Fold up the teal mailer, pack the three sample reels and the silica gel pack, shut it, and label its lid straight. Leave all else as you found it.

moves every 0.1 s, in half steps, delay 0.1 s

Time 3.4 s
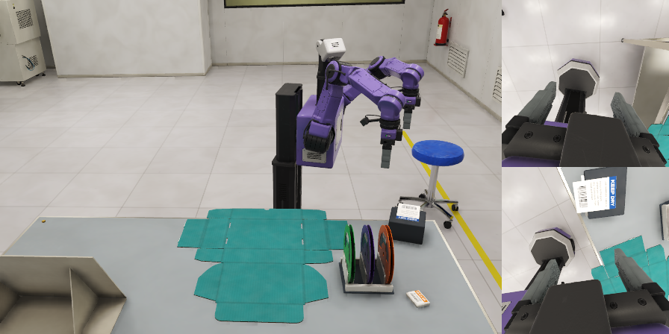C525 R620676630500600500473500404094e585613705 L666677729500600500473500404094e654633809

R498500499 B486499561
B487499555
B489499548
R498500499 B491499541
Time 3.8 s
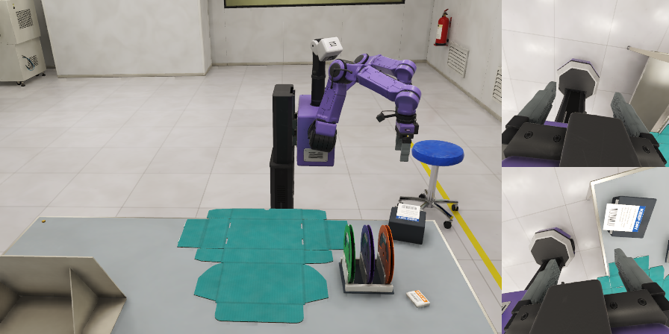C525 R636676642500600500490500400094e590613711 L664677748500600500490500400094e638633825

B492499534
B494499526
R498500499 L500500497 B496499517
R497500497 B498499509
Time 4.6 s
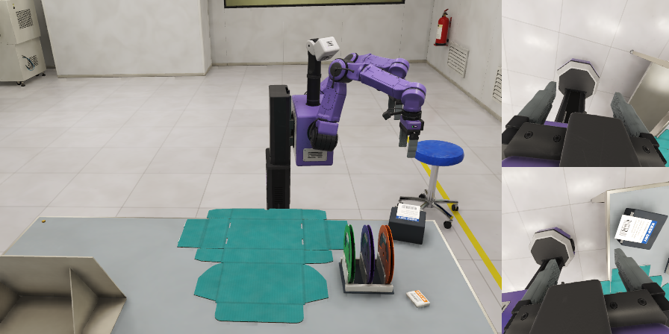C525 R641677649499600500499500400094e589613715 L660678757500600500499500400094e625633834

R487496497 B454502446
L491496495 B446503437
B439504432
B435505428
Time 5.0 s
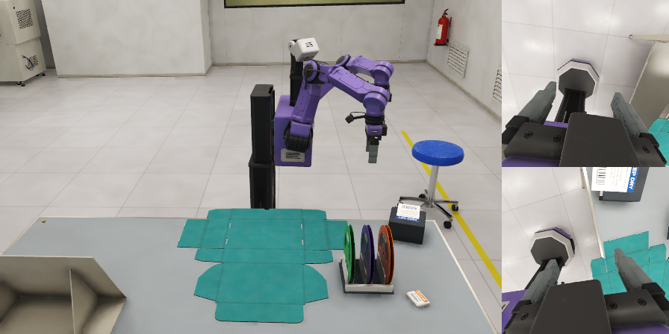C525 R600676638500600500483500401094e563613712 L636677742500600500484500401094e615633824

B434505428
R496498502 B435505430
L502500501 B438504435
B444504441
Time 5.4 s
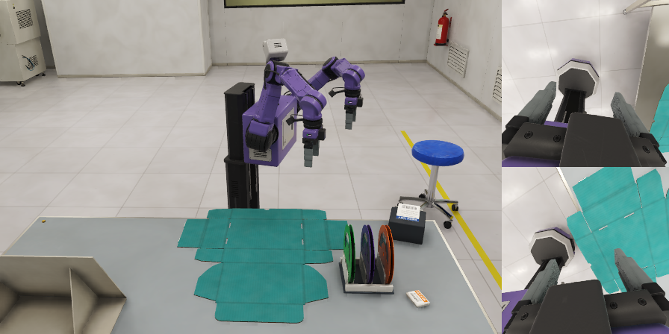C525 R544676635500600500463500407094e524613714 L601677728500600500463500407094e598633813

B452503450
R506500502 L504502501 B462503461
B473502474
R510500501 B486501487
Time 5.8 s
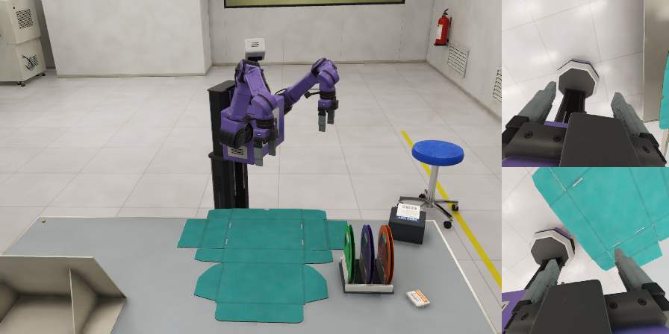C525 R506676639501600500450500413094e495613721 L576677724500600500450500413094e584633807

R511502499 L510502501 B497501496
L510504501 B503501493
B507501483
R498500499 B511501471
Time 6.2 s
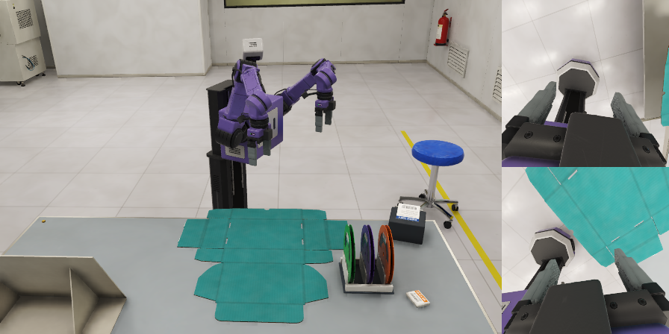C525 R504676639500600500448500414094e491613722 L575678723500600500448500414094e582633806

R494500498 L494498498 B515501461
R497500497 B518500453
B520500445
B523500438
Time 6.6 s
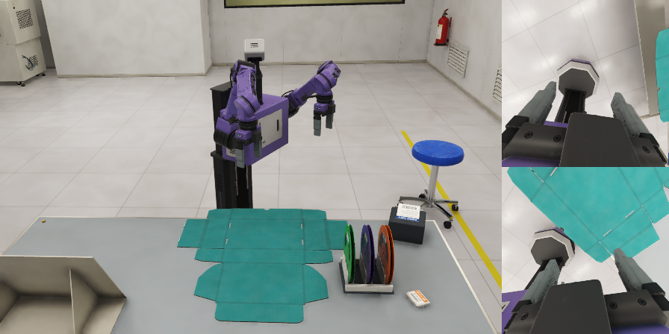C525 R492676635500600500439500421094e490613719 L572677709500600500439500421094e589633793

R497500500 L498500499 B526499431
B528499423
B530498418
B531498415
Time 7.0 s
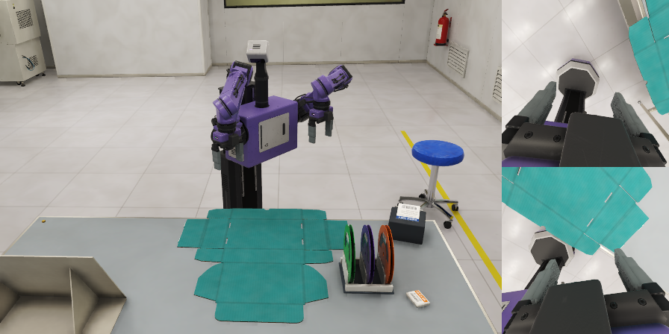C525 R472676630500600500425500434094e486613713 L565677688500600500425500434094e598633768

R497500500 L498500499 B532498412
B533497411
B533497410
B533497413
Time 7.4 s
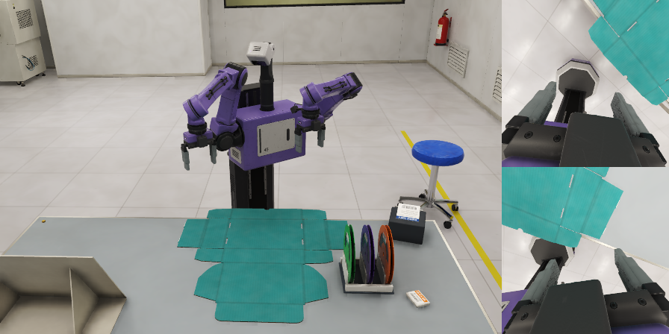C525 R446676630500600500411500455094e480613707 L550677663500600500411500455094e602633733

B532497416
B531497418
B529497423
B527498429
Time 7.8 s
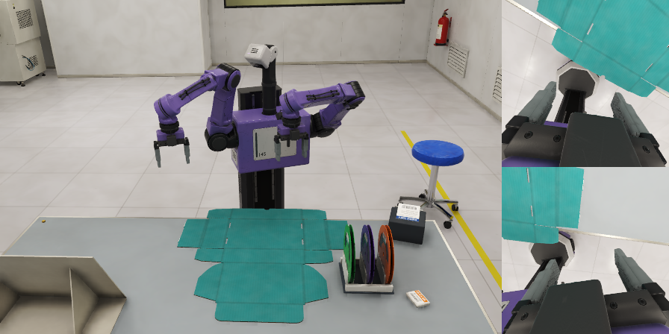C525 R421676636500600500403500477094e473613703 L530678643500600500403500477094e597633699

R500500500 B525498436
B523498443
B520498451
B516499460
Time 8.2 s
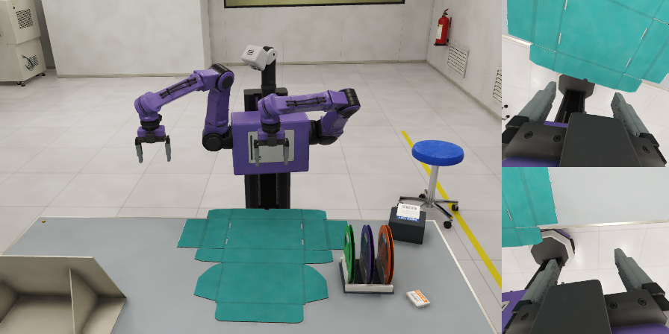C525 R403676645500600500400500496094e466613701 L512677631500600500400500496094e587633672

R502498501 L503498503 B512499469
B509499478
R503498500 B506499487
R504500498
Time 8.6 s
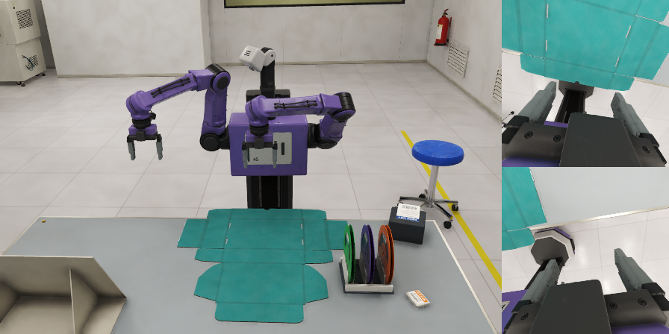C525 R396676650500600500400500504094e463613700 L503677627500600500400500504094e580633660

L503500500
hold
hold
hold
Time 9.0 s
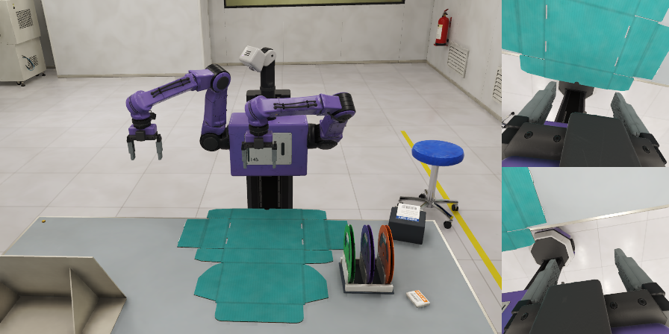C525 R396676650500600500400500505094e463613700 L503677627500600500400500505094e580633659

B500500500
R502504501501500498500
R505516504505502497500e490498499
R510538506512504492500e477498496
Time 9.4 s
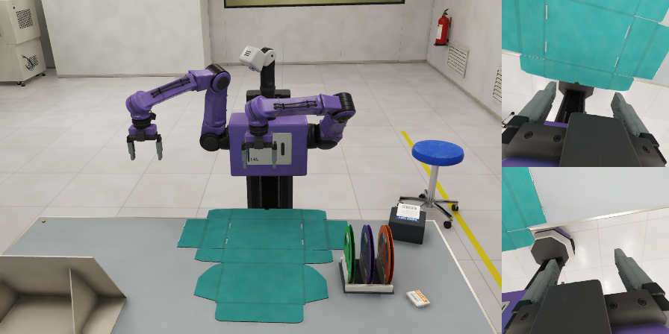C525 R396677650500600500400500505094e463613700 L503677627500600500400500505094e580633659

R518566510520508486500e460498494
R531592516530508481500e441498491
R544612523537510479500e423500491
R561626530545508479500e407504490
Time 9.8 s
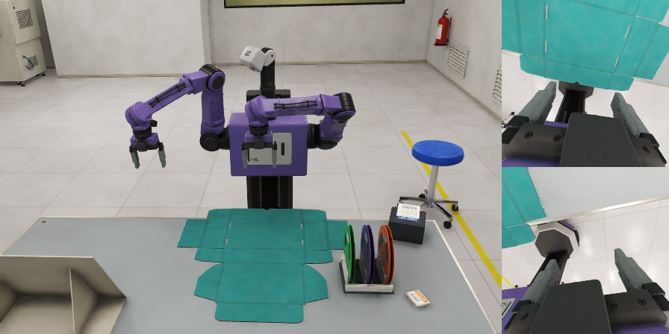C525 R399687652508599512401507509094e457612699 L503677627500600500400500505094e580633659

R575630536548504481500e392510490
R590628539550498483500e380518491
R602620542546492487500e371528493
R612606540539486492500e365540496
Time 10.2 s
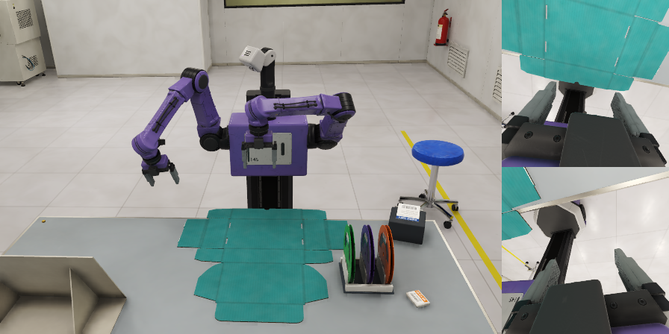C525 R411708657519591538402515514094e441613697 L503677627500600500400500505094e580633659

R615590532527482497500e364552500
R616572522513478501500e364564506
R616552511497480503500e368574511
R612534497482484503500e374582517
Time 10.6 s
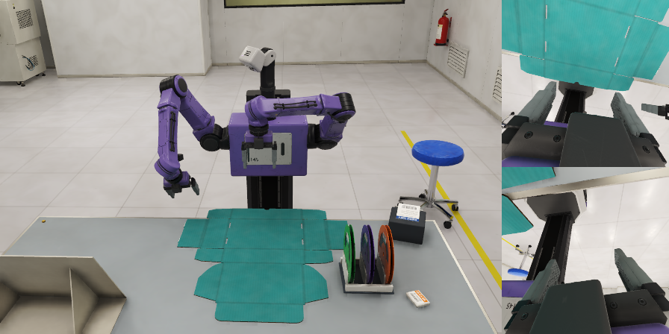C525 R430723662516583553401515506094e420621696 L503677627500600500400500505094e580633659

R605516483468490504500e384590520
R599498469457496500500e395594525
R588484460452504497500e407596527
R576470455449512495500e421594529
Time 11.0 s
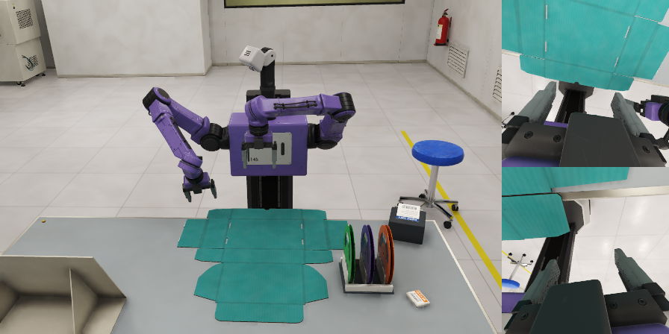C525 R446726660511591540401513497094e401634699 L503677627500600500400500505094e580633659

R564462455448518492500e434588530
R551458457453520490500e447578528
R540458463460520488500e459568523
R529464470468516491500e469554518
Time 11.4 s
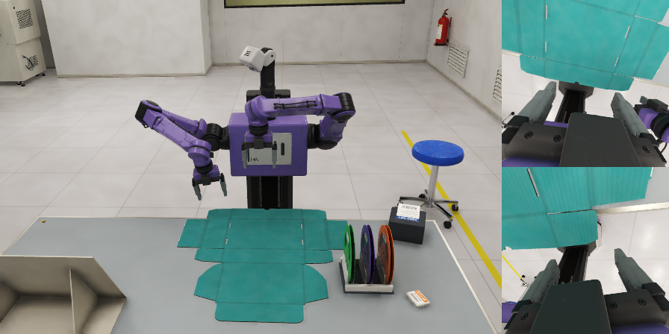C525 R456720653516598513401516502094e390648703 L503677627500600500400500505094e580633659

R518474479478512491500
R509484487
R505492494494504498500
hold
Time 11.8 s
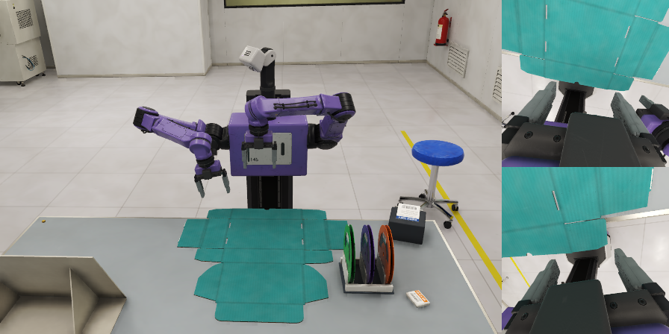C525 R459716649521598500402521506094e386655705 L503677627500600500400500505094e580633659

hold
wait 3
L501502493497498500500
L502506483490494499500
L505512470484488500500
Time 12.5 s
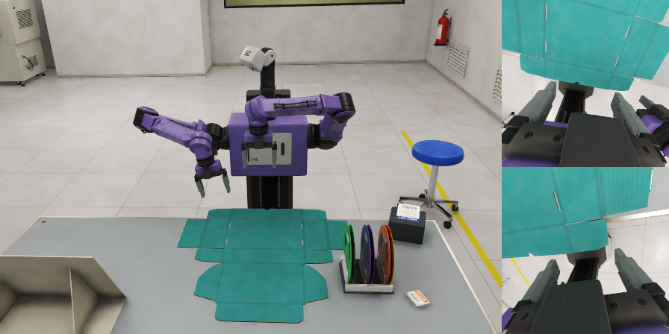C525 R460716649521598499402521507094e386655706 L503677627500600500400500504094e580633659

L507516456476484500500
L508520443470478501500
L508520427460476503500
L507520416455472506500
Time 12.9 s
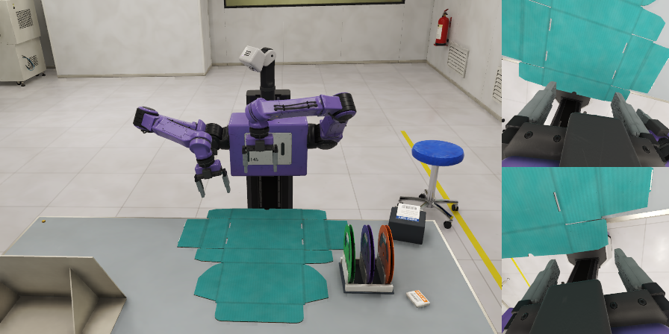C525 R460716649521598499402521507094e386655706 L504680621500599489400500496094e581633659

L507516407448472510500
L504512402444472515500e514500502
L501508399439474521500e513498503
L494502401438476528500e516498503
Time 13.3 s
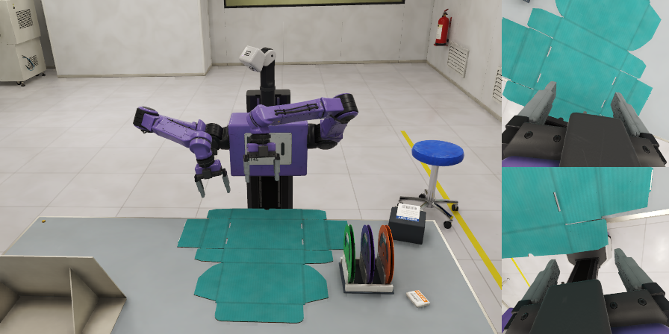C525 R460716649521598499402521507094e386655706 L505683606500593463402493482094e582634658

L484496406437482535500e519500503
L473492418440490541500e520502502
L463490433445500548500e520502502
L450490454451510553500e524504503
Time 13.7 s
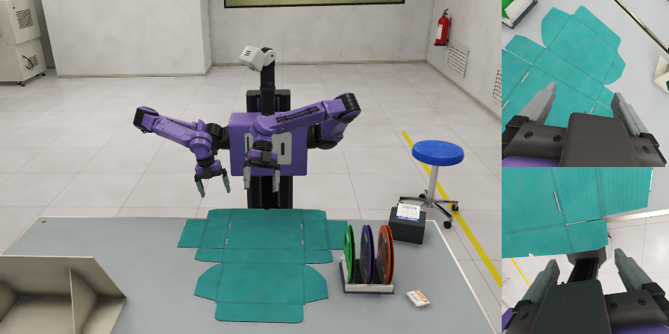C525 R460716649521598499402521507094e386655706 L503683591492575434408469476094e585634659

L443490474460522558500e529502504
L439488497468534560500e536502508
R500500500 L442480521478546561500e549500514
L453470544487556558500e562500520
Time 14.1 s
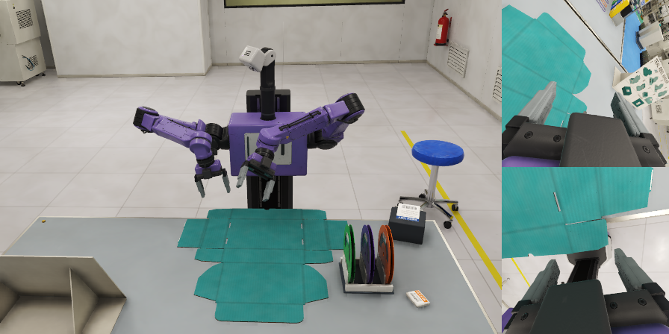C525 R460716649521598499402521507094e386655706 L495681584467550420421439495094e588634659

L470464567496564550500e576502529
L492468588505570539500e585504537
L511486608516572524500e591508542
L532510624525570511500e588510545
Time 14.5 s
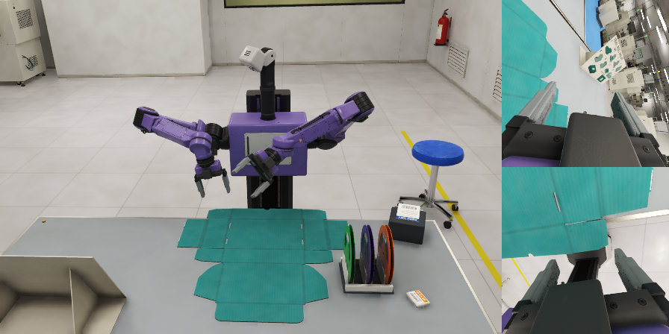C525 R460716649521598499402521507094e386655706 L489676593431531434444420520094e599634663

L551538633531566495500e587516547
L570560636537560482500e581520547
L589582632539552468500e575524548
L607598623540542455500e570526548
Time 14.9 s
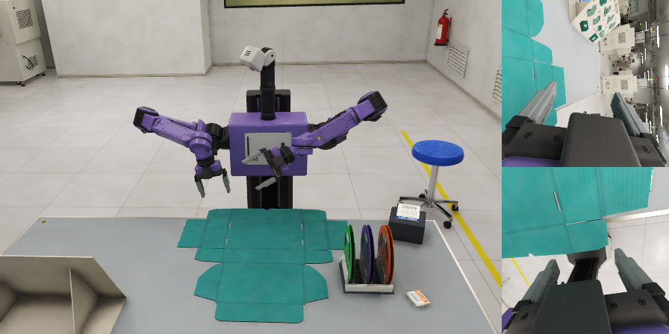C525 R460716649521598499402521507094e386655706 L495679613412536469455415527094e613636670

L621606611538534445500e564528545
L631608596534524440500e558530543
L639606582530516436500e554532539
L639598566523508435500e548532537
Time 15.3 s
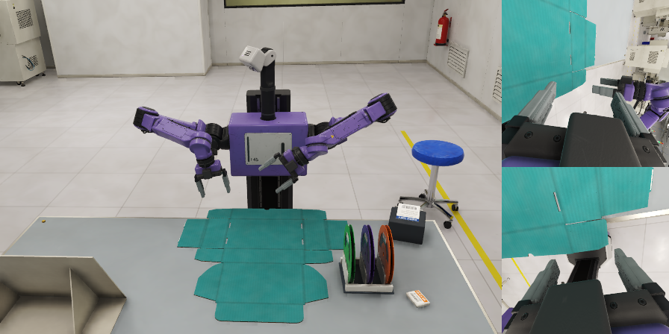C525 R460716649521598499402521507094e386655706 L513695631421561496439423521094e624641678

L637588551517500435500e540532533
L631576538512496438500e535530530
L622566525508492443500e530528526
L610554517502490449500e526526522
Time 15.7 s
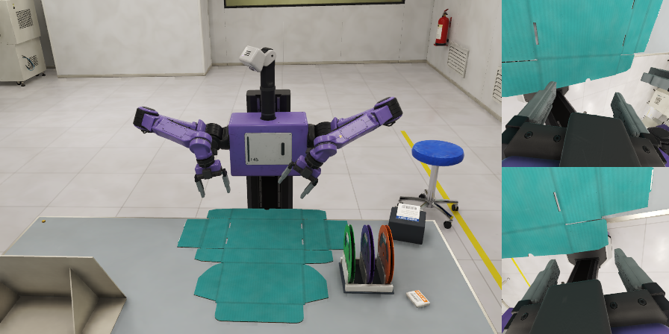C525 R460716649521598499402521507094e386655706 L534710641446584505417446515094e632647684

L597542508500490455500e521522518
L583532506497490460500e515516516
L567524503496492468500e511512512
L550516501497494476500e509510508
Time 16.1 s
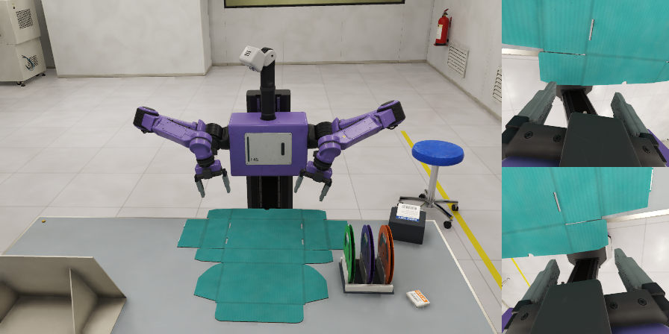C525 R460716649521598499402521507094e386655706 L551717643469595504406468509094e636651687

L533510499498496485500
hold
hold
hold
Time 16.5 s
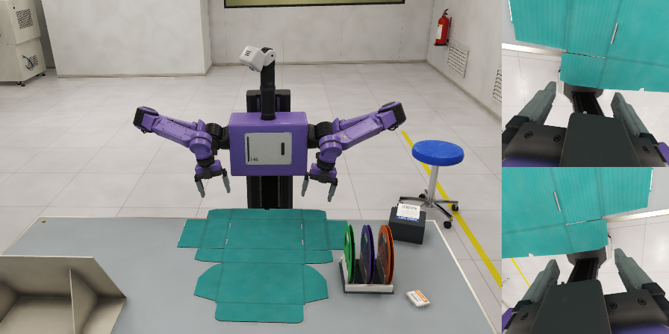C525 R460716649521598499402521507094e386655706 L557720643479598502403479507094e637653689

hold
R500520500e492522493 L500528500
R502542501e489534488 L502550501
R502560501e486544485 L502550501
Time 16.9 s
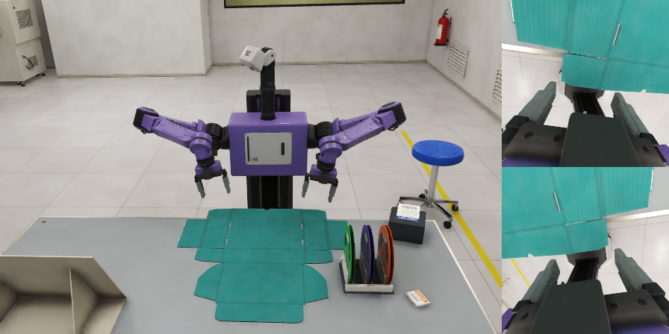C525 R460717649521598499402521507094e386655705 L558722643479598502402479507094e637653688

R500566500498498499500e488546487 L500534500
R500572500e491540486 L500536500
R500574503 L499552502
R500570500 L500562500
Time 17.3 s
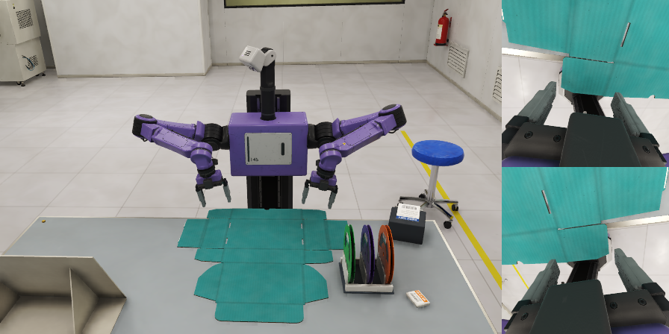C525 R460728649521598499402521506094e384662703 L558729643479598502402479507094e637654687

R500562500 L500558500
R500540500 L500540500
R502522501 L499522502
R510508501 L490508502
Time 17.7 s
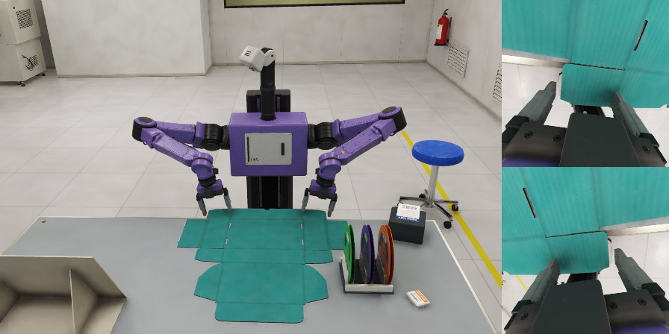C525 R460737649521598499402521506094e384665701 L558737643479598502402479507094e637656683

R521500500 L480500501
R523490499500500503500 L479490500498500499500
R517478499500500506500 L483480501498500496500
R511468499501500508500 L489468501499498492500
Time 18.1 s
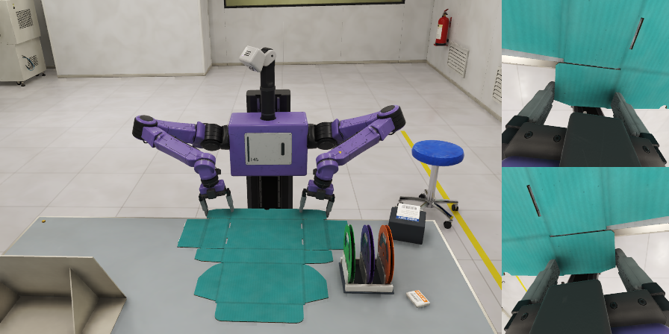C525 R462737649520598499402520506094e385662698 L555737643480598501402480507094e635654681

R513460501501500511500 L486460504498500487500
R518456500501500514500e531448474 L482454503499500486500e462452485
R524454500501500514500 L476454503499500486500e459452486
R531452498501500511500 L469452502499500489500e457454486
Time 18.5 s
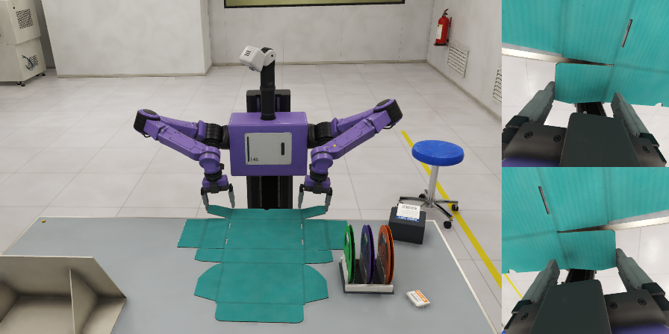C525 R463731649512599499401512506094e389655695 L554731643488599500401488507094e630647680

R538454496502500507500 L463454502499500492500e458458487
R544456496 L456456501
R544462496500500500480 L456462501500500500480
R538470496497500500500 L462470501499500502500
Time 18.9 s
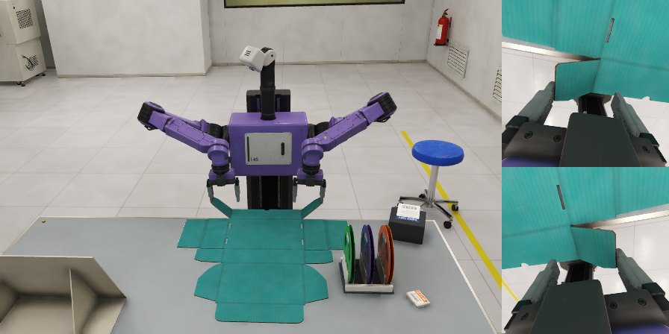C525 R469724649506600500400506507094e395646690 L548723643494600500400494506090e623640678

R528480498494500500467 L470480503496500502479
R523486499492500501500 L477486501492500501500
R520490499489500501480 L480490501490500499480
R517490499489500501500 L482490500489500501500
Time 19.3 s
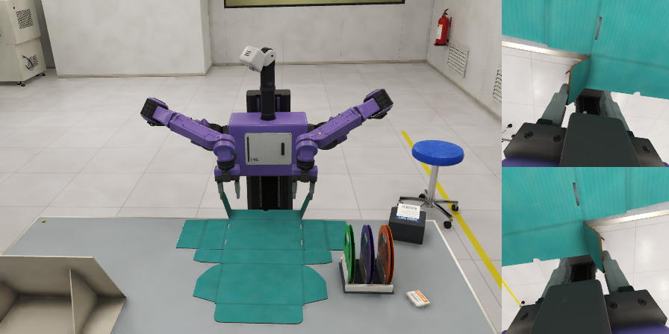C525 R474720648506600496400506506040e400641689 L544720644494600497400494507040e619636677

R514492499489500504480 L486492501489500501480
R500494503487500502500 L502494501486500498500
R486496504486500504500 L516496503484500497500
R482498503489502504500 L517498502
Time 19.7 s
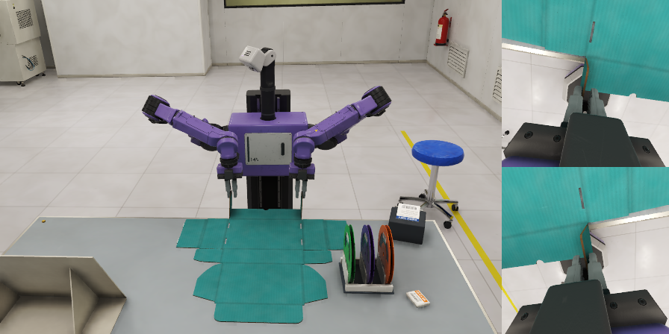C525 R475719648504599490400505506014e401639689 L542719644495599490400495507014e617634678

hold
R494500500 L506500500
R498500499499500502500
R500500500
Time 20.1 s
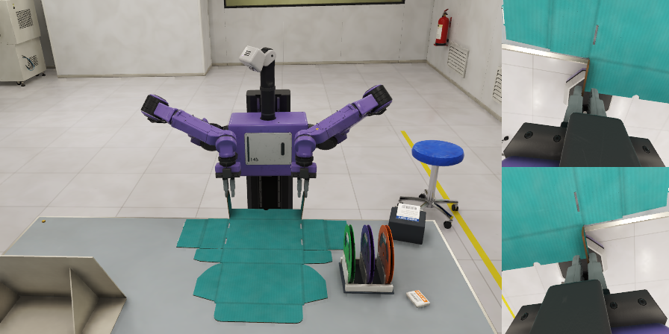C525 R473719649503599486400504507014e400639692 L544719644495599486400496507014e619633681

hold
L500500500500500500486
hold
hold
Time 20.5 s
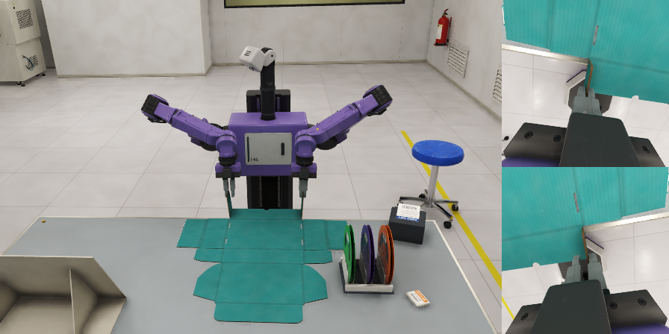C525 R473719649503599486400504506014e400639692 L544719644495599486400496507002e619633681

hold
R497494492497500500500 L499496492510498498500
R494484476492502501500 L496488478530498497500e480508462
R492478461483502501500e496502505 L492482464549498495500e463512439
R492478448480502501500e499500502 L493480454563498494500e450518424
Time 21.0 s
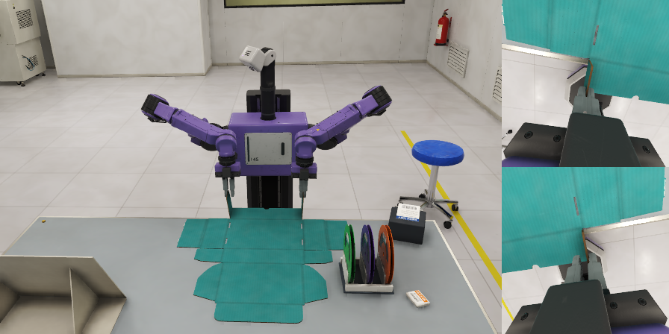C525 R473717647502599483400503507014e400639692 L544717642497600495400497506002e618634679

R494482444476502503500e501500498 L492482448569500497500
R496488441473502503500 L494486447572498497500
R497494439468504504500 L494492447572498497500
R496502438463504505500 L494498447571498495500
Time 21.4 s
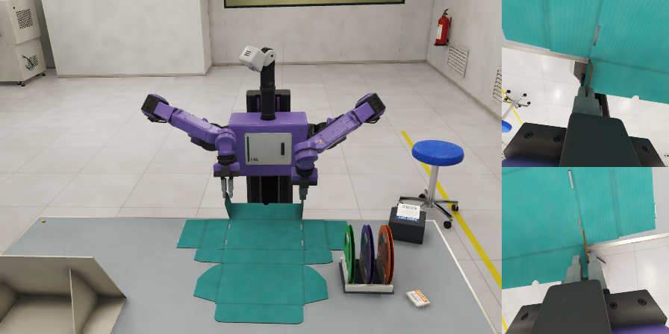C525 R472715638500595470400503508014e400638692 L543714634499595532400498505002e609637667

R495506439459504504500 L494504447571500495500
R496506444458502506500 L494510447571500495500
R499502456465502504486e509496489 L496512454558500498500
R500500473477500501500 L497510470537500498500
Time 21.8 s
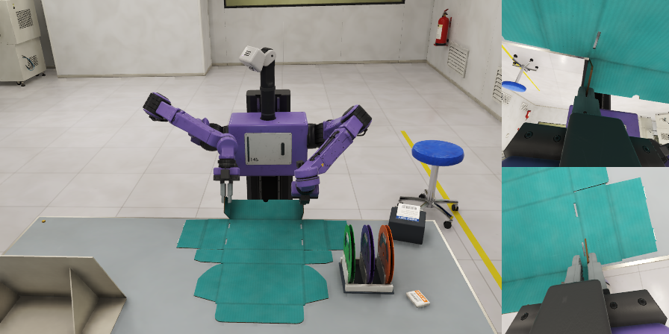C525 R471715628497587450400502509012e402637691 L542714626501575566400498504002e593644653

hold
hold
L500506500504500498512
hold
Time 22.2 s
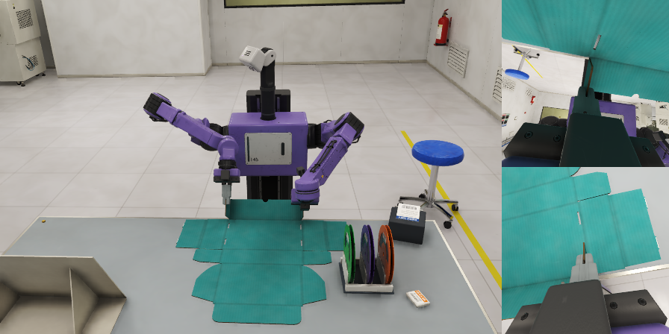C525 R471715626497584446400502510002e403637689 L542715623502568573400498504002e586650648

hold
hold
R500506494507502498500 L500502494486496501500e522494506
R495510485520506496500 L503506481460492503500
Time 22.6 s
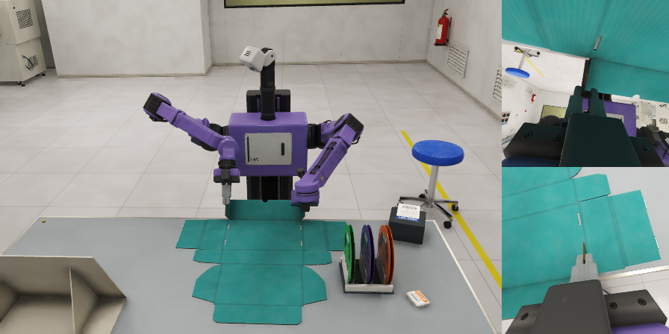C525 R471715626496583444400502509002e403637690 L542716623502567574400498504014e585650648

R493516478532508494500 L505512470436488503500
R491520474541510493500 L506518466422486504500
R490524472543512493500 L506522466416486501500e578452560
R490526472543514493500 L505526467415486500500e571456562
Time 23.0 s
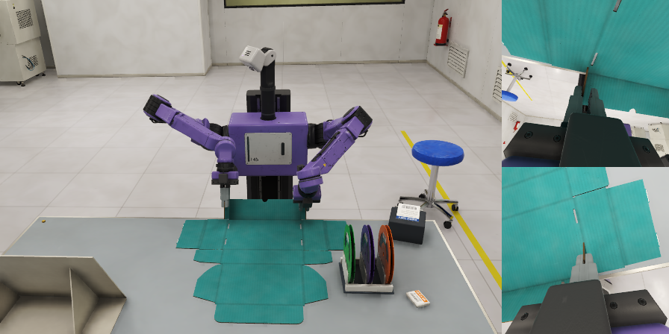C525 R470717623498591459401503513002e403638687 L543718619497587549400498498014e594645652

R490528472542514494500 L505526467413486496500e558456561
R491530474544514496500 L505522470413486493500e538450563
R493526478535512496500 L504514474429490493486
L502508486454494497500
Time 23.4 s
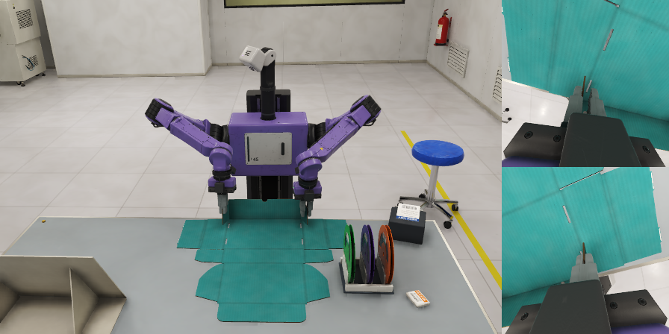C525 R468720619500599483402503521002e406640680 L544722614498600504400499491014e603638662

hold
hold
R487510502504522501500 L513504501497478500500
R465512509505556497500e492494515 L536508505503444503500
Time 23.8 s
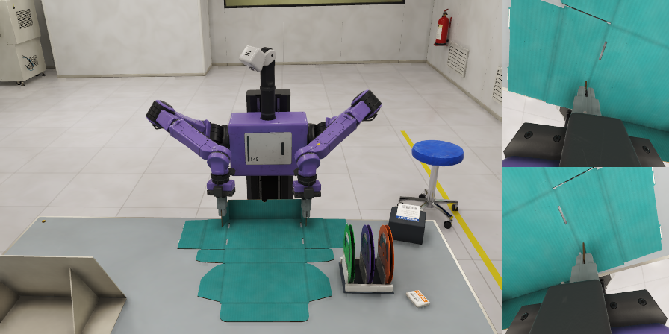C525 R467721618500599489403503523002e408641677 L544722613499600491401498490002e605634666

R447514520508588494500e486488531 L556508515505412504500
R440514535508608494500e484482542 L566510528507392504500
R442514545511616496500e493472544 L563510537510382501500
R450514554515620498500e504466541 L558510546515378498500
